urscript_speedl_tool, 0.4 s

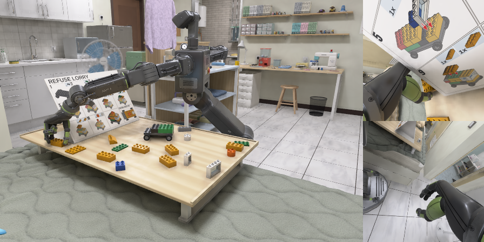R -55 247 2027, 0 100 0, -81 0 -59, 31, tips 15 24 125, 23 70 126, 6 70 125, -10 40 67, -22 39 60. L -514 397 1015, -7 96 -25, 94 -2 -33, 58, tips 15 -12 124, 24 -84 125, 6 -85 125, -10 -40 63, -21 -39 57. Base. Camera 529, 0 29 96, 100 0 0

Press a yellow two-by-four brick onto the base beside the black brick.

speedl(in_tool([0.000, 0.000, 0.000, 0.00, 0.00, 0.00]), a=5) # right
rq_move(173) # right
set_thumb([0.000, 0.000, 0.000]) # right
set_index([0.000, 0.000, 0.000]) # right
set_middle([0.000, 0.000, 0.000]) # right
set_ring([0.000, 0.000, 0.000]) # right
set_little([0.000, 0.000, 0.000]) # right
speedl(in_tool([-0.002, -0.001, -0.009, 0.00, 0.00, 0.00]), a=5) # left
rq_move(141) # left
set_thumb([0.000, -0.004, -0.002]) # left
set_index([0.000, 0.006, -0.001]) # left
set_middle([0.001, 0.005, -0.003]) # left
set_ring([0.000, 0.000, -0.011]) # left
set_little([0.001, -0.001, -0.009]) # left
set_base([0.000, 0.000, 0.000])
